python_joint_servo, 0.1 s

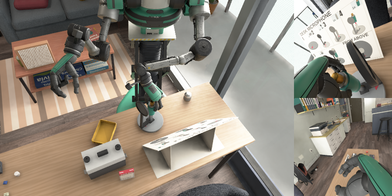R joints 47 13 6 102 -4 -90 70, 623 -348 495, 69 30 -66, 41 -91 1, 27, tips 15 26 125, 24 67 126, 7 68 126, -10 40 66, -21 39 59. L joints 63 6 -86 83 30 -107 120, 460 -23 163, 0 -1 -100, -68 -74 1, 40, tips 15 -20 124, 24 -75 125, 6 -75 125, -10 -40 64, -21 -39 57. Torso joints 364. Base. Camera 1107 -125 1109, -59 7 -80, 5 100 4
right.servo_j([0.814, 0.230, 0.106, 1.781, -0.067, -1.576, 1.224])
right.gripper.move(0.027)
right.move_thumb(0.015, 0.026, 0.125)
right.move_index(0.024, 0.067, 0.126)
right.move_middle(0.007, 0.068, 0.126)
right.move_ring(-0.010, 0.040, 0.066)
right.move_little(-0.021, 0.039, 0.059)
left.servo_j([1.093, 0.110, -1.495, 1.449, 0.527, -1.865, 2.088])
left.gripper.move(0.040)
left.move_thumb(0.015, -0.020, 0.124)
left.move_index(0.024, -0.075, 0.125)
left.move_middle(0.006, -0.075, 0.125)
left.move_ring(-0.010, -0.040, 0.064)
left.move_little(-0.021, -0.039, 0.057)
torso.move(0.364)
base.move(0.000, 0.000, 0.000)

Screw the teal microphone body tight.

right.servo_j([0.814, 0.229, 0.105, 1.782, -0.068, -1.577, 1.224])
right.gripper.move(0.028)
right.move_thumb(0.015, 0.026, 0.124)
right.move_middle(0.007, 0.069, 0.125)
left.servo_j([1.111, 0.176, -1.529, 1.540, 0.512, -1.775, 1.968])
left.gripper.move(0.025)
left.move_thumb(0.016, -0.031, 0.122)
left.move_index(0.023, -0.068, 0.125)
left.move_middle(0.006, -0.068, 0.124)
left.move_ring(-0.010, -0.040, 0.061)
left.move_little(-0.020, -0.039, 0.056)
